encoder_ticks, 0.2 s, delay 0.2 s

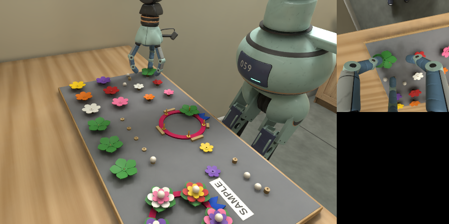R joints 28 39 117 27 19 -103, 380 -189 52, 7 6 -100, 64 76 9, 62, tips 0 -35 145, 36 21 146, -36 20 147. Torso joints 291. Base. Camera 752 558 437, -44 -70 -56, -86 50 5
2364,2488,3378,2350,2261,879,62,0,-35,145,36,21,146,-36,20,147,291,0,0,2048

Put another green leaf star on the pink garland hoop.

2370,2509,3372,2380,2249,842,69,0,-47,147,36,20,146,-36,20,146,291,0,0,2048
